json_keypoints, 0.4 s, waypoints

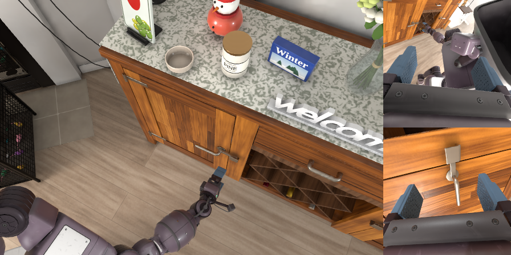R 267 -856 527, 64 -70 -31, -27 17 -95, 94. L 498 119 1188, -30 -94 -19, -89 20 42, 94. Camera -42 -703 1805, 41 -8 -91, -29 -95 -5
{"right": {"points": [189.9, -772.3, 564.0, 282.7, -865.9, 580.8, 251.6, -846.7, 472.8]}, "left": {"points": [533.6, 231.3, 1210.3, 447.3, 130.3, 1211.8, 548.5, 107.5, 1164.3]}}

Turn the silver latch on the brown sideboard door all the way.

{"right": {"points": [189.4, -779.9, 549.9, 279.1, -877.1, 562.3, 248.9, -851.7, 455.3]}, "left": {"points": [533.6, 231.3, 1210.2, 447.3, 130.3, 1211.7, 548.4, 107.5, 1164.3]}}
